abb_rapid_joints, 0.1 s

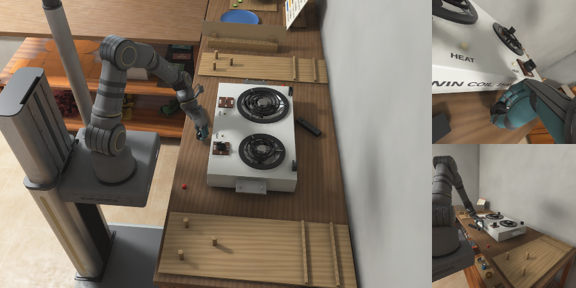R joints -75 26 -19 119 -34 54 132, 326 220 38, 0 0 -100, 62 -78 0, 26, tips 13 19 104, 17 57 105, 3 58 105. Torso joints 551. Base. Camera 480 -814 1140, -6 67 -74, 100 9 0
MoveAbsJ [-74.6,25.6,-19.2,119.2,-33.6,54.0,132.2], vmax, fine, tool0;
g_MoveTo 25.5;
Set_thumb [13.0,19.3,104.4];
Set_index [17.5,57.1,105.4];
Set_middle [2.8,57.8,105.1];
Set_torso [550.7];
Set_base [0.0,0.0,0.0];

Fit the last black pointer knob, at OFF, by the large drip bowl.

MoveAbsJ [-73.2,19.1,-19.9,114.7,-33.5,62.0,124.3], vmax, fine, tool0;
g_MoveTo 11.0;
Set_thumb [13.9,31.9,101.7];
Set_index [17.0,48.3,103.3];
Set_middle [3.2,52.4,104.1];
Set_base [0.1,-0.2,0.0];
